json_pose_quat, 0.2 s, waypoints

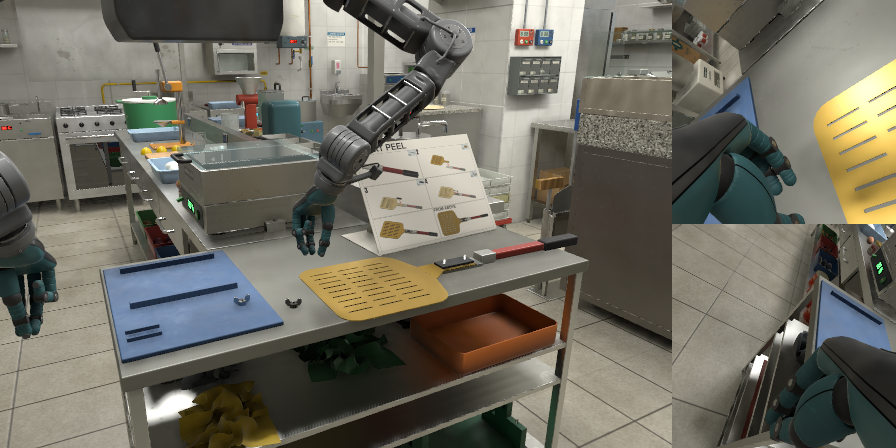R 321 -386 134, 18 -3 -98, -93 31 -18, 0, tips 15 42 125, 24 51 126, 7 51 125, -10 41 61. L 217 134 111, 22 -18 -96, 97 14 19, 26, tips 15 -27 124, 24 -67 125, 6 -68 125, -10 -40 66. Base. Camera 1094 -365 484, -81 51 -30, 53 85 -1
{"right": {"position": [0.321, -0.386, 0.134], "rotation": [0.065, -0.583, 0.807, -0.066], "gripper": 0.000, "thumb": [0.015, 0.042, 0.125], "index": [0.024, 0.051, 0.126], "middle": [0.007, 0.051, 0.125], "ring": [-0.010, 0.041, 0.061]}, "left": {"position": [0.217, 0.134, 0.111], "rotation": [0.144, 0.656, 0.741, 0.003], "gripper": 0.026, "thumb": [0.015, -0.027, 0.124], "index": [0.024, -0.067, 0.125], "middle": [0.006, -0.068, 0.125], "ring": [-0.010, -0.040, 0.066]}, "base": [0.000, 0.000, 0.000]}

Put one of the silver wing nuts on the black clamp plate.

{"right": {"position": [0.321, -0.386, 0.135], "thumb": [0.015, 0.047, 0.123], "index": [0.023, 0.048, 0.125], "middle": [0.006, 0.050, 0.124]}, "left": {"position": [0.205, 0.079, 0.104], "rotation": [0.123, 0.638, 0.760, -0.028], "gripper": 0.028, "thumb": [0.015, -0.025, 0.124], "index": [0.024, -0.068, 0.125], "ring": [-0.010, -0.041, 0.066]}}
